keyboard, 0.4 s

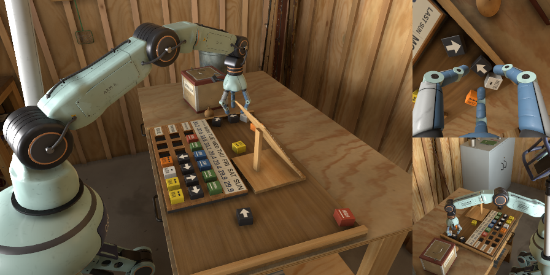R 93 514 1033, 0 100 1, 85 0 53, 52, tips 0 -34 146, 30 17 146, -29 17 147. Base. Camera 586, -2 53 85, 100 4 0

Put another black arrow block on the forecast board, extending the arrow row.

> d1 f19
